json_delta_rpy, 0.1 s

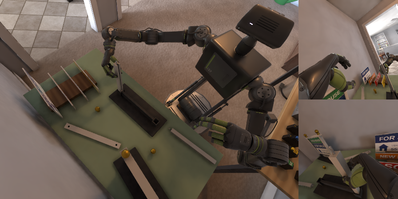R 566 -300 241, -19 79 -58, 97 23 -1, 18, tips 15 29 124, 23 62 126, 6 62 125, -10 43 56, -22 42 51. L 464 180 464, 35 -74 -57, -54 34 -77, 46, tips 15 -16 124, 24 -77 126, 6 -77 125, -10 -40 66, -21 -39 60. Base. Camera 753 171 961, -31 -31 -90, -83 56 10

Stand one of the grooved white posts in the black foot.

{"right": {"grip": 0.04, "thumb": {"thumb_x": -1.1, "thumb_y": -14.0, "thumb_z": 5.0}, "index": {"index_x": 1.0, "index_y": 7.2, "index_z": 2.7}, "middle": {"middle_x": 0.4, "middle_y": 6.8, "middle_z": 3.2}}}
